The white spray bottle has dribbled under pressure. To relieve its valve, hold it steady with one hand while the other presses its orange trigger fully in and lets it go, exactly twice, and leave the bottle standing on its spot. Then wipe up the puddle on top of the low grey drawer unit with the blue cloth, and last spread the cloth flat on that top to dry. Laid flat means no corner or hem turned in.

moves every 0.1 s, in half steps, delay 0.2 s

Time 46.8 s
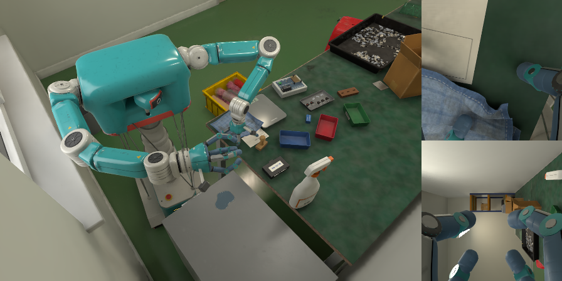C551 R506647362598498522486570570044t500471623i528500623m500529623r472500623e389659379 L518754458500600500504500400062t500538623i597500608m500463622r404500609e552673516

Lt500506501m500483502
Lt500506501
L501512509t500498500m500499501
Lt500487497i498500502m500516497r502500502
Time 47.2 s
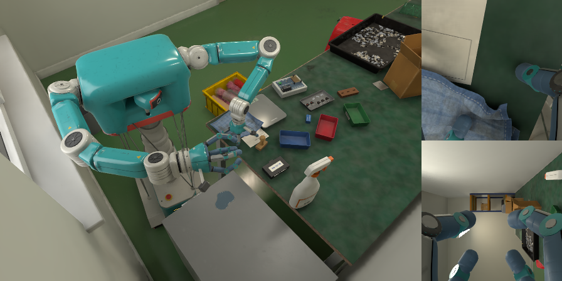C551 R506647362598498522486570570044t500471623i528500623m500529623r472500623e389659379 L518754458500600500504500400062t500538624i597500608m500462623r404500609e552673516

L501510512t500479493i495500504m500527491r505500504
L502510513t500469487i493500505m500539482r505500504
L501506512t500478491i495500504m500526488r505500504
L499500508t500510506i504500496m500485508r496500497
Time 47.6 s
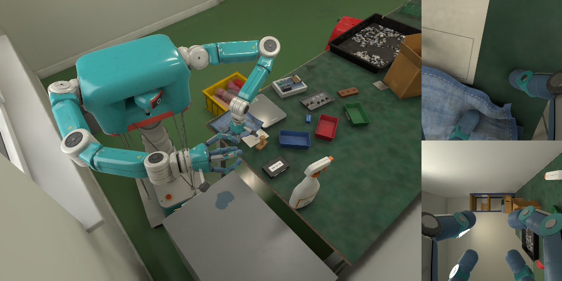C551 R507647362598499522486570570044t500471623i528500623m500529623r472500623e389659379 L519756459500600500504500400009t500514615i591500613m500492612r408500612e552673517

L499498508t500515510i506500495m500479513
L499498508m500480511
L499500508t500507505m500491505
L499504508m500492505
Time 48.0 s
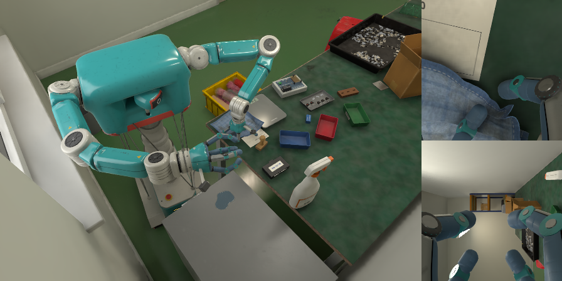C551 R507647362598498522486570570044t500471623i528500623m500529623r472500623e389659379 L518755461500600500504500400023t500519620i595500609m500483620r404500609e552672518

L500504510t500536502m500497503
L498506511t500529502
L499506508t500517502m500500502
L500506507t500498501
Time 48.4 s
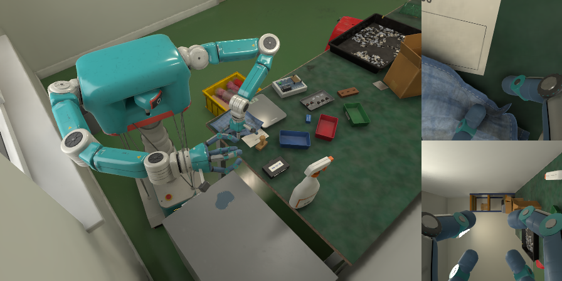C551 R507647362598498522486570570044t500471623i528500623m500529623r472500623e389659379 L518754463500600500504500400038t500535622i596500609m500483621r404500609e552670519

L500506507t500490501m500501502
L500506510t500489501
L499508513t500488500m500502501
L500510514t500486499m500503501
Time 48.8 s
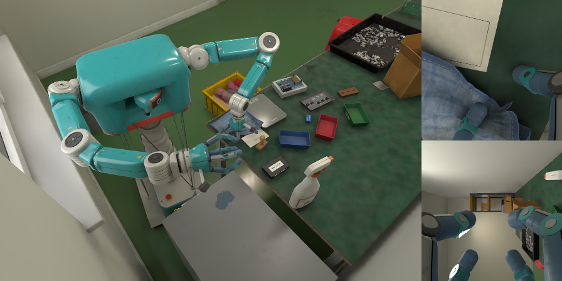C551 R507647362598498522486570570044t500471623i528500623m500529623r472500623e389659379 L518754463500600498504498400035t500534624i596500609m500485622r404500609e551669520

L500510517t500484499m500504501
L498510518t500483498m500504500
L498510518t500489498m500505500
L500512520t500488498m500505500
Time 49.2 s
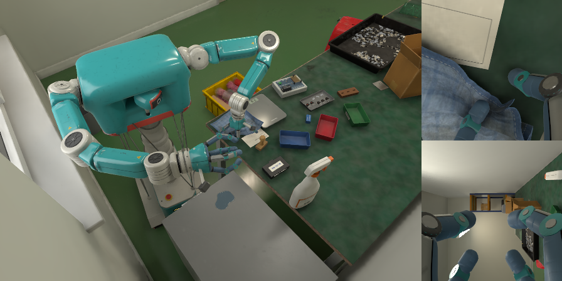C551 R507647362598498522486570570044t500471623i528500623m500529623r472500623e389659379 L518754464500600497504497400024t500527625i596500609m500489623r404500609e551668521

L500512520t500489498m500505500
L498510518m500505500
Lt500487497m500506501
Lt500487497m500506502
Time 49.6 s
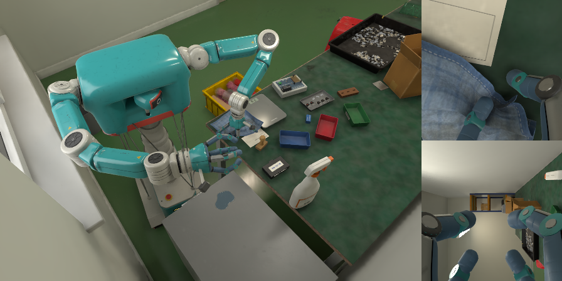C551 R507647362598498522486570570044t500471623i528500623m500529623r472500623e389659379 L518754465500600497504497400019t500526626i596500609m500494623r404500609e551667522

Lt500487497m500507500
Lt500490498m500502501
Lt500493499m500496501
hold
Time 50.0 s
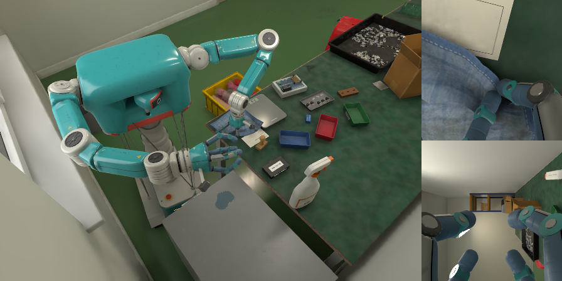C551 R507647362598498522486570570044t500471623i528500623m500529623r472500623e389659379 L518754466500600499504499400000t500515624i596500609m500503623r404500609e551667522

Lt500493499
L501506502t500493499
L501500502t500493499
L500490500t500492499
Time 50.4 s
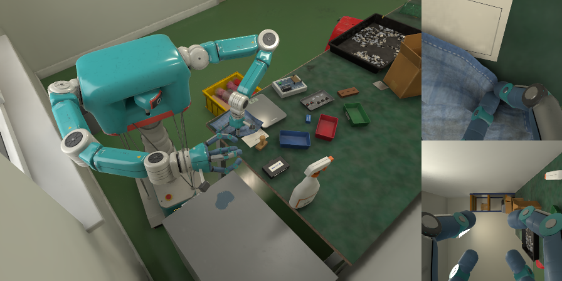C551 R507647362598498522486570570044t500471623i528500623m500529623r472500623e389659379 L518754466500600499504500400000t500510624i596500609m500500624r404500609e551667522

L501478494t500492499
L500470486503500500500t500492499
L500470480504500502500t500494498m500504499
L501474477503500505500t500485490i498500502m500523488r501500501
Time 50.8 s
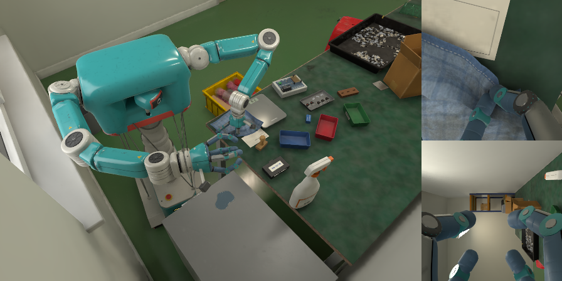C551 R507647362598498522486570570044t500471623i528500623m500529623r472500623e389659379 L518750464499600501504501400000t500506625i596500609m500496626r404500609e551666521

L502480482t500476481i496500504m500539473r504500503
L499486488501500502500t500499499i495500504m500504499r505500504
L499492496t500500499i497500503m500501496r502500501
Li500500499
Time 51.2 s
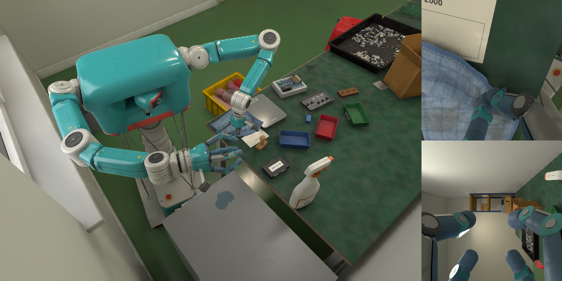C551 R507647362598498522486570570044t500471623i528500623m500529623r472500623e389659379 L518746460497600503504503400000t500504624i593500611m500496627r407500611e552666518

Lt500495497i502500498m500506494r498500499
Lt500489494i495500504m500515489r505500504
Lt500494497i495500504m500510494r505500504
Lt500498498m500506496r505500504
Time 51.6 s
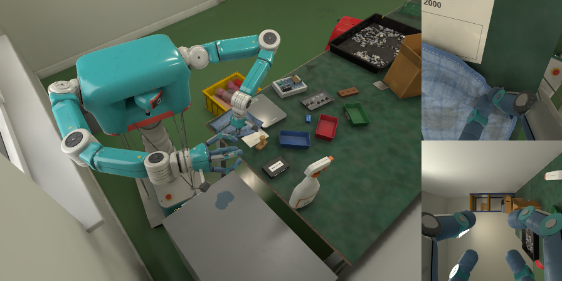C551 R507647362598498522486570570044t500471623i528500623m500529623r472500623e389659379 L518746460497600503504503400000t500503623i592500612m500495625r407500611e552666518

L501500502m500505497r504500503
Lm500506496r502500501
Lt500497498m500507496r500500499
L498498501r500500499
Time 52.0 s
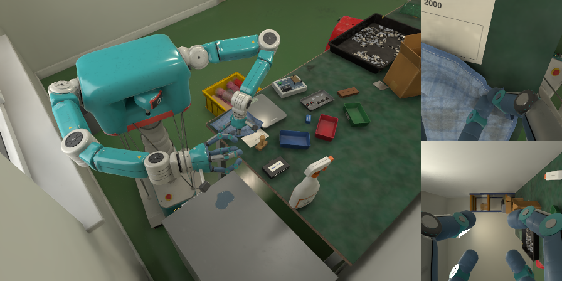C551 R507647362598498522486570570044t500471623i528500623m500529623r472500623e389659379 L519746460497600503504503400000t500504623i587500616m500494624r413500616e552666518

Li499500500r499500500
Lm500506496r500500501
L497498500500498500500t500503500i502500498m500500498r498500499
L496498501500496500500t500514501i507500495m500489500r495500496
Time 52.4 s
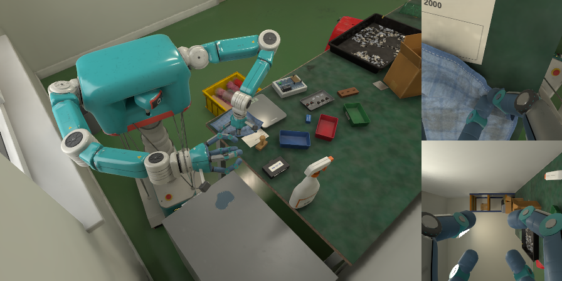C551 R507647362598498522486570570044t500471623i528500623m500529623r472500623e389659379 L519746460497600503504503400000t500504622i586500616m500494624r412500615e552666518

L493498500500494500500t500518500i507500495m500482500r494500495
L490498500502492499500t500516500i506500496r493500494
L490498500502492499500t500509500i505500496
L491498501500492500500e502496496
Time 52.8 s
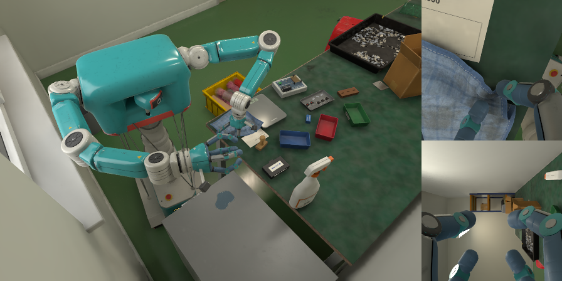C551 R507647362598498522486570570044t500471623i528500623m500529623r472500623e389659379 L517746460497600503509504400026t500520623i593500611m500481623r407500611e552667517

L488498501499490498500
L490498500499490498500t500499500m500500499
L490498500500492500500t500499500
L490498500500492500500m500501500
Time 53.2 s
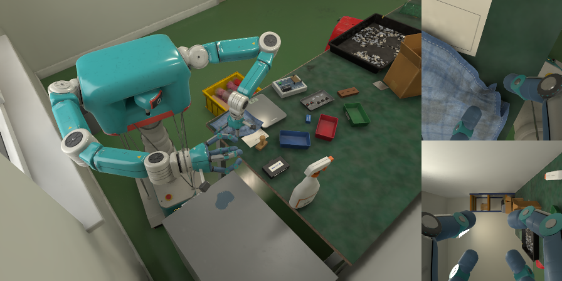C551 R507647362598498522486570570044t500471623i528500623m500529623r472500623e389659379 L515746460497600503516503401034t500524623i596500608m500476623r404500609e552668516

L491498501500492500500
L494498502
L496498501500498500500
L498498501
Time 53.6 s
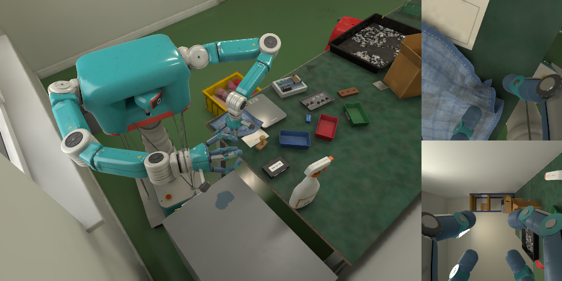C551 R507647362598498522486570570044t500471623i528500623m500529623r472500623e389659379 L513746460497600503521503402032t500523623i596500608m500477623r404500609e552669515

hold
hold
L500498503502492499500t500504500m500496500
L497498507502484499500
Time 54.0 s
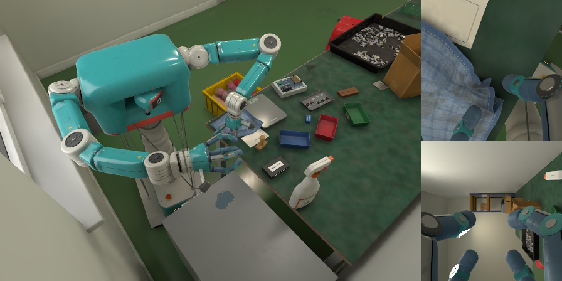C551 R507647362598498522486570570044t500471623i528500623m500529623r472500623e389659379 L513746460497600503521503402032t500523623i596500608m500477623r404500609e552669515

L497498512503474500500
L498498514503468500500
L497502512503470500500
L495508511503474500500
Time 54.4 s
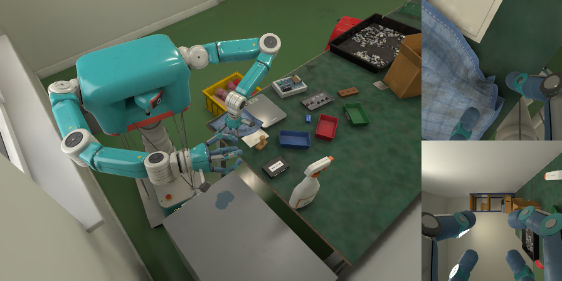C551 R507647362598498522486570570044t500471623i528500623m500529623r472500623e389659379 L513747462497600504539505408040t500527623i596500608m500474623r404500609e552669516

L497518507502484499500
L500526503
L500524503500498500500
L498516501
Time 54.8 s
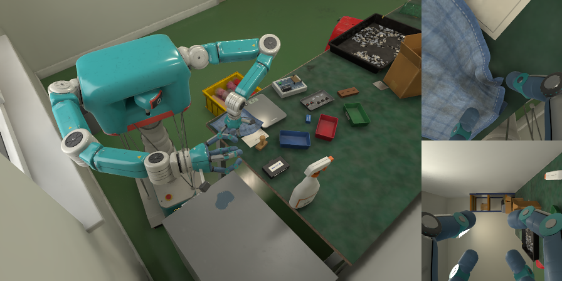C551 R507647362598498522486570570044t500471623i528500623m500529623r472500623e389659379 L512752463496600505550506414040t500527623i596500608m500473623r404500609e552672517

L498508501
hold
hold
Lt500496500m500505499
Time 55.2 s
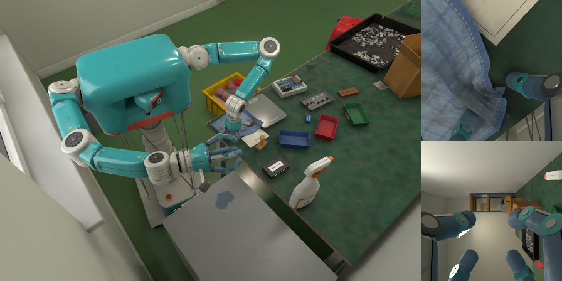C551 R507647362598498522486570570044t500471623i528500623m500529623r472500623e389659379 L512754463496600505551506414040t500527623i596500608m500473623r404500609e552674516

Lm500506499
Lt500496500m500505500
Lt500496500m500505500
Lt500496500m500504500
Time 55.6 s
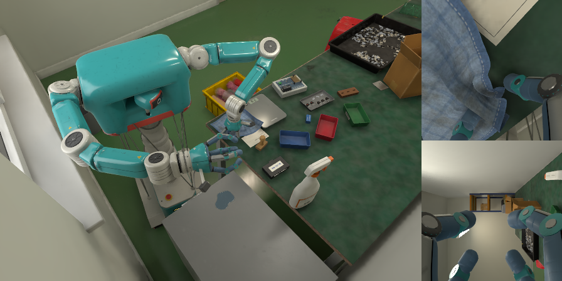C551 R507647362598498522486570570044t500471623i528500623m500529623r472500623e389659379 L512754463496600505551506414031t500523623i596500608m500478623r404500609e552673516

Lt500496500m500505500
Lt500496500m500505500
Lt500496500m500505500
Lt500496500m500505500
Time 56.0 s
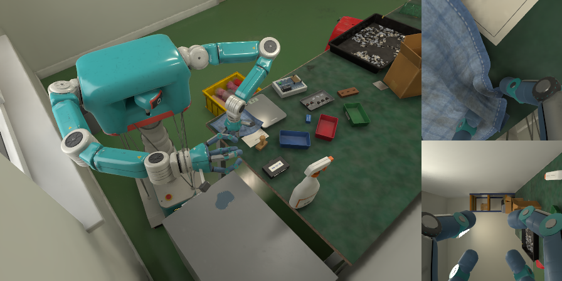C551 R507647362598498522486570570044t500471623i528500623m500529623r472500623e389659379 L512754463496600505551506414021t500518623i596500608m500484623r404500609e552673516

Lt500496500m500505500
Lt500496500m500505500
Lt500496500m500505500
Lt500496500m500506500
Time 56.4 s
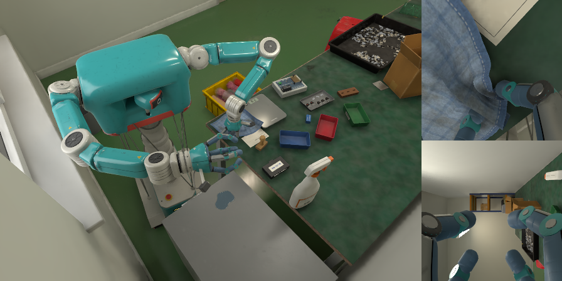C551 R507647362598498522486570570044t500471623i528500623m500529623r472500623e389659379 L512754463496600505551506414010t500513623i596500608m500489623r404500609e552673516

Lt500496500m500506499
Lt500496500m500506499
Lt500495500m500507502
Lt500495500
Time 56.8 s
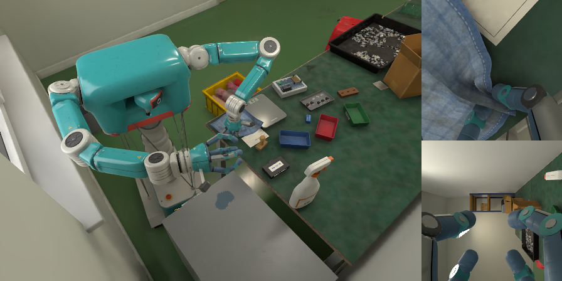C551 R507647362598498522486570570044t500471623i528500623m500529623r472500623e389659379 L512754463496600505551506414001t500508623i596500608m500494624r404500609e552673516

Lt500494500m500507500
Lt500487493i498500502m500521489r502500502
Lt500476483i495500504m500538473r505500504
Lt500468473i495500504m500547455
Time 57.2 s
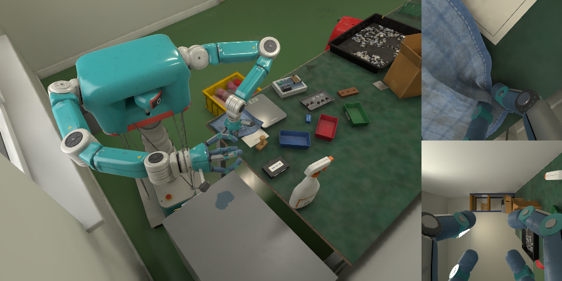C551 R507647362598498522486570570044t500471623i528500623m500529623r472500623e389659379 L512753463496600505551506414000t500509626i596500609m500496627r404500609e552673516

Li495500504r505500504
Lt500468474i495500504m500546456r505500504
Li495500504r505500504
Li494500504m500546456r506500504
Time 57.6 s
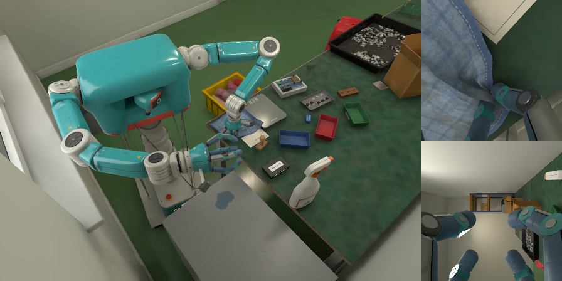C551 R507647362598498522486570570044t500471623i528500623m500529623r472500623e389659379 L512753463496600505551506414000t500509625i590500613m500497627r410500613e552673516

Li494500504r506500504
Li494500504r506500504
Li494500503r506500503
Lr504500502
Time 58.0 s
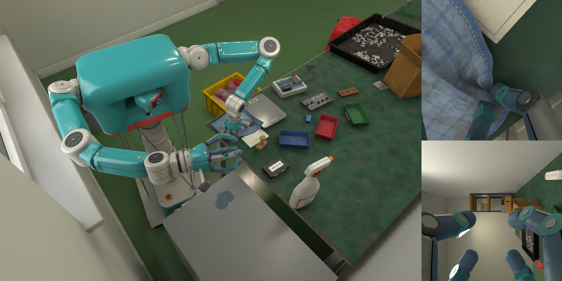C551 R507647362598498522486570570044t500471623i528500623m500529623r472500623e389659379 L512753463496600505551506414000t500509625i584500618m500497627r417500618e552673516

Li497500502
Li496500502r503500501
hold
L502494499i499500500r503500501
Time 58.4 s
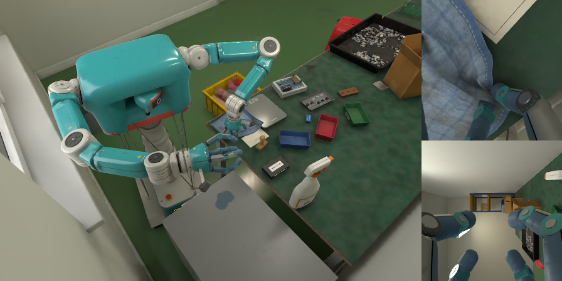C551 R507647362598498522486570570044t500471623i528500623m500529623r472500623e389659379 L512753463496600505551506414000t500509625i579500621m500497627r421500620e552673516

L502486496500502500500i499500500r502500501
L501474492i499500500
L502460489500504500500
L503448483500506500500
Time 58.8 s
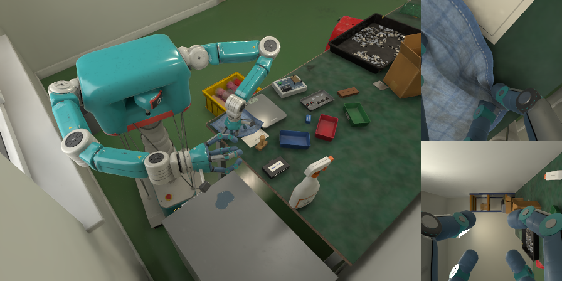C551 R507647362598498522486570570044t500471623i528500623m500529623r472500623e389659379 L513749462496600505550506413000t500509625i576500622m500497627r424500622e552672516

L505438479497506500500
L503432476497508500500
L501430470496510498500
L498426462493512497500
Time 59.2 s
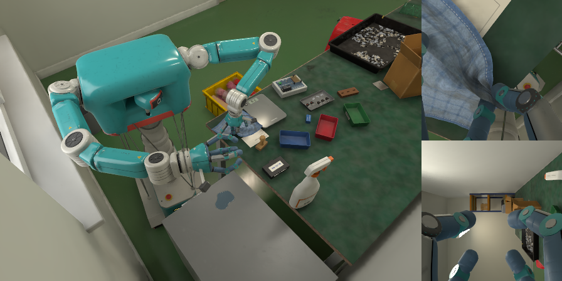C551 R507647362598498522486570570044t500471623i528500623m500529623r472500623e389659379 L513738457497600504545505411000t500509625i575500622m500497627r425500622e552666515

L499422457490516497500
L496420453488518497500
L497422451487518495500e501478470
L497428448485518496500
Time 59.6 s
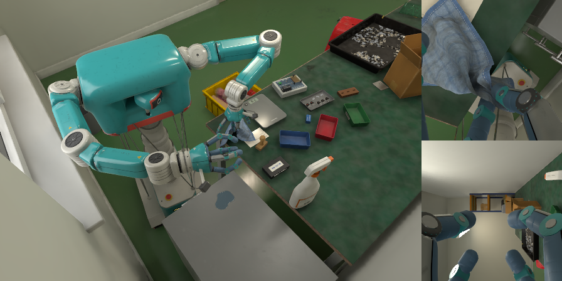C551 R507647362598498522486570570044t500471623i528500623m500529623r472500623e389659379 L512719446499600496533496406000t500509625i575500622m500497627r425500622e553662510

L497440444485520496500
L495456437482524496500
L494466430479526495500
L495476427478526496500
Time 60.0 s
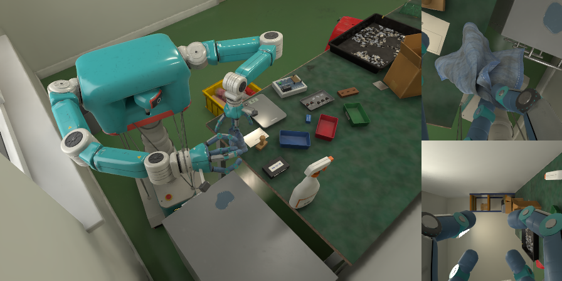C551 R507647362598498522486570570044t500471623i528500623m500529623r472500623e389659379 L512708435501599485519485403000t500509625i575500622m500497627r425500622e553660502

L495482427476526497500
L497486434479524498500
L497488444482522498500
L497490458486516498500
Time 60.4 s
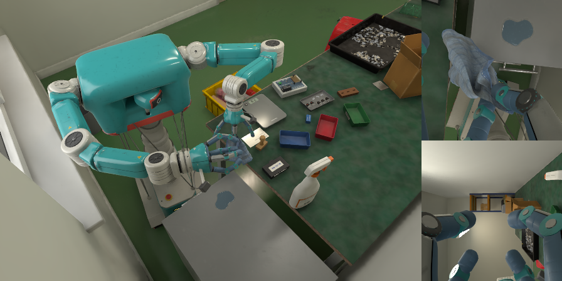C551 R507647362598498522486570570044t500471623i528500623m500529623r472500623e389659379 L511704418498595470500470405000t500509625i575500622m500497627r425500622e552664494

L497492472490510497500
L498496487494504499500
hold
hold
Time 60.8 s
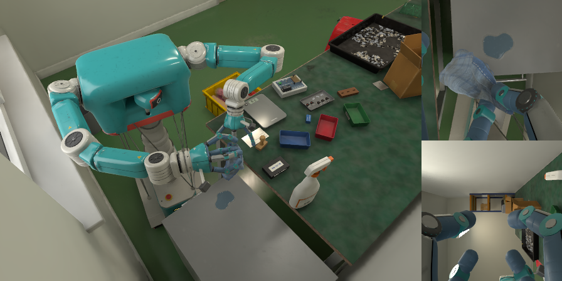C551 R507647362598498522486570570044t500471623i528500623m500529623r472500623e389659379 L510702411497593463491463408000t500509625i575500622m500497627r425500622e552665490

hold
hold
hold
hold
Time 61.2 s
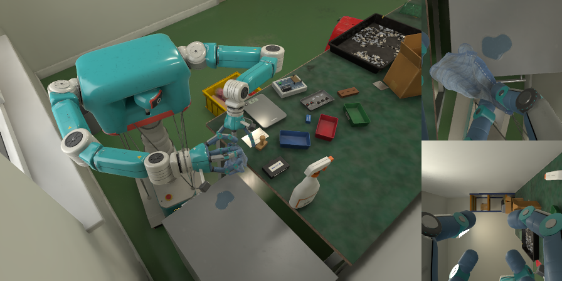C551 R507647362598498522486570570044t500471623i528500623m500529623r472500623e389659379 L510702411497593463491463408000t500509625i575500622m500497627r425500622e552665490

hold
hold
hold
hold
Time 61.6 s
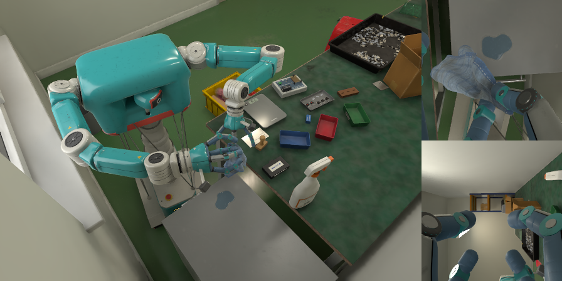C551 R507647362598498522486570570044t500471623i528500623m500529623r472500623e389659379 L510702411497593463491463408000t500509625i575500622m500497627r425500622e552665490

hold
hold
hold
hold
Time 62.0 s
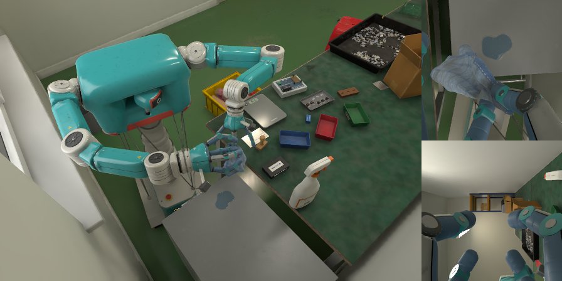C551 R507647362598498522486570570044t500471623i528500623m500529623r472500623e389659379 L510702411497593463491463408000t500509625i575500622m500497627r425500622e552665490

hold
hold
hold
hold
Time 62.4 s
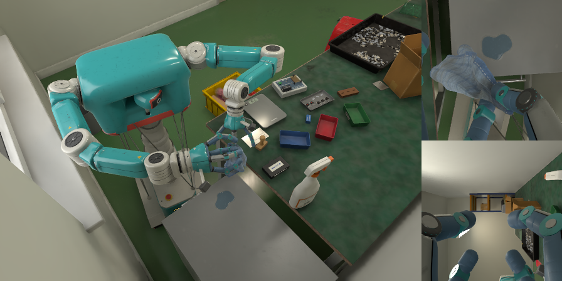C551 R507647362598498522486570570044t500471623i528500623m500529623r472500623e389659379 L510702411497593463491463408000t500509625i575500622m500497627r425500622e552665490

hold
hold
hold
hold
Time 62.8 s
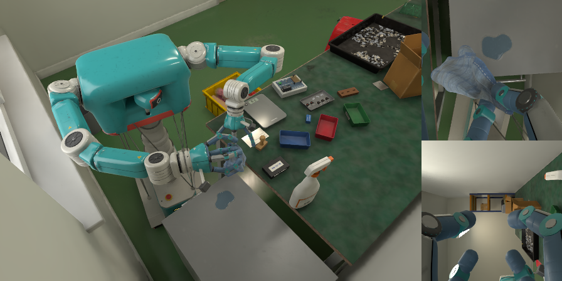C551 R507647362598498522486570570044t500471623i528500623m500529623r472500623e389659379 L510702411497593463491463408000t500509625i575500622m500497627r425500622e552665490

hold
hold
hold
hold
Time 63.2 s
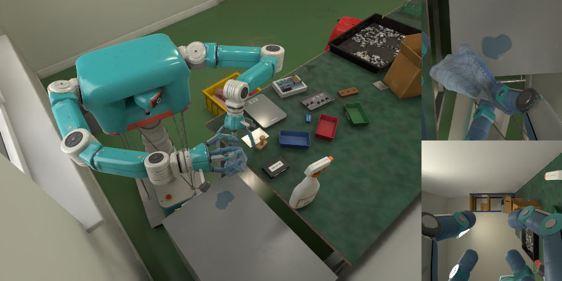C551 R507647362598498522486570570044t500471623i528500623m500529623r472500623e389659379 L510702411497593463491463408000t500509625i575500622m500497627r425500622e552665490

hold
hold
hold
hold
